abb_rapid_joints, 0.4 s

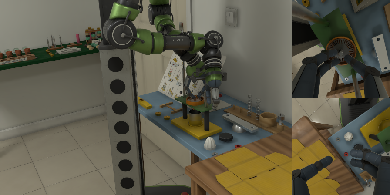R joints -17 -31 114 -38 -95 -73, 245 -242 195, 0 0 -100, -1 100 0, 36, tips 0 -27 130, 12 26 130, -12 26 130. L joints -76 -16 99 -37 -78 -99, 202 -29 164, -5 4 -100, 100 -1 -5, 13, tips 0 16 145, 12 -18 147, -12 -11 145. Torso joints 837. Base. Camera 59 -1466 732, -5 93 -37, 100 2 -7
T_ROB_R: MoveAbsJ [-16.9,-31.4,114.1,-38.3,-94.9,-72.8], vmax, fine, tool0;
T_ROB_R: g_MoveTo 36.1;
T_ROB_R: Set_thumb [0.0,-27.1,129.6];
T_ROB_R: Set_index [11.5,26.0,130.3];
T_ROB_R: Set_middle [-11.5,26.1,130.5];
T_ROB_L: MoveAbsJ [-76.4,-16.4,99.5,-37.2,-77.9,-98.7], vmax, fine, tool0;
T_ROB_L: g_MoveTo 12.7;
T_ROB_L: Set_thumb [0.0,15.7,145.2];
T_ROB_L: Set_index [11.5,-17.6,147.0];
T_ROB_L: Set_middle [-11.5,-10.7,145.2];
Set_torso [837.2];
Set_base [0.0,0.0,0.0];

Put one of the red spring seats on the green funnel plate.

T_ROB_R: MoveAbsJ [-10.9,-10.6,83.3,-28.1,-101.4,-44.5], vmax, fine, tool0;
T_ROB_R: g_MoveTo 35.6;
T_ROB_R: Set_thumb [0.0,-26.7,128.8];
T_ROB_R: Set_index [11.5,26.1,130.2];
T_ROB_R: Set_middle [-11.5,25.4,129.8];
T_ROB_L: MoveAbsJ [-63.2,-21.7,111.7,-37.3,-86.9,-97.6], vmax, fine, tool0;
T_ROB_L: g_MoveTo 26.1;
T_ROB_L: Set_thumb [0.0,21.5,145.3];
T_ROB_L: Set_index [11.5,-20.9,147.3];
T_ROB_L: Set_middle [-11.5,-20.8,146.4];
Set_base [0.1,-0.1,0.0];
